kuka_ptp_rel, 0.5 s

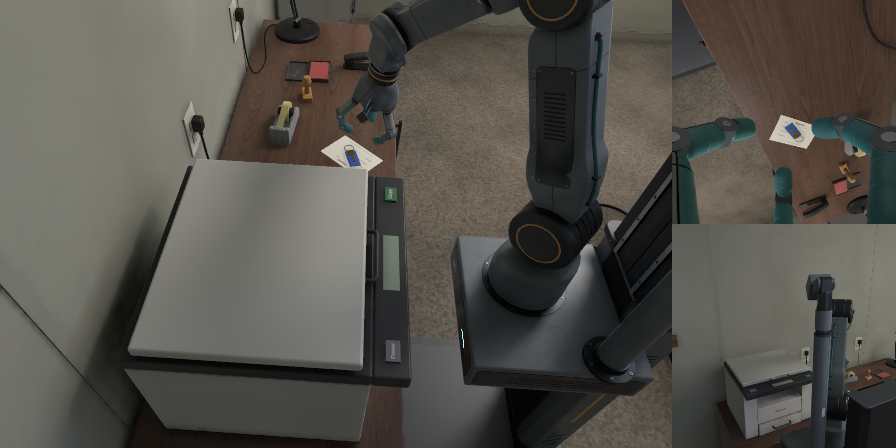R joints 41 13 117 -11 45 -5, 391 -286 267, 15 -12 -98, 66 -73 19, 59, tips 0 -38 139, 32 18 139, -33 19 139. Torso joints 530. Camera 420 573 960, 2 -64 -76, -100 -6 2

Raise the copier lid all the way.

PTP_REL {A1 -12.05, A2 -15.43, A3 7.62, A4 -1.02, A5 2.92, A6 -2.60}
GRIP(59.1)
